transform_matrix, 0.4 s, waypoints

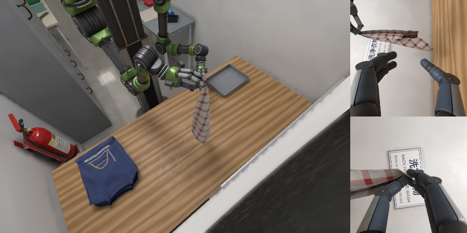R 709 -38 595, 88 47 9, -8 -4 100, 0, tips 0 -2 144, 12 4 148, -12 2 148. L 508 152 290, 77 -64 0, -1 0 -100, 50, tips 0 34 146, 12 -33 147, -12 -33 146. Base. Camera 1013 -329 1049, -46 25 -85, 58 81 -8
right matrix: -0.471 -0.081 0.878 0.709 0.882 -0.042 0.469 -0.038 -0.001 0.996 0.091 0.595; gripper: 0.000; thumb: 0.000 -0.002 0.144; index: 0.012 0.004 0.148; middle: -0.012 0.002 0.148
left matrix: -0.640 -0.006 0.768 0.508 -0.768 0.000 -0.640 0.152 0.004 -1.000 -0.005 0.290; gripper: 0.050; thumb: 0.000 0.034 0.146; index: 0.012 -0.033 0.147; middle: -0.012 -0.033 0.146
base: 0.000 0.000 0.000

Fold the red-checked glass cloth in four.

right matrix: -0.472 -0.081 0.878 0.710 0.882 -0.042 0.470 -0.040 -0.001 0.996 0.091 0.596; thumb: 0.000 0.025 0.126; index: 0.012 -0.021 0.133; middle: -0.012 -0.022 0.133
left index: 0.012 -0.033 0.146
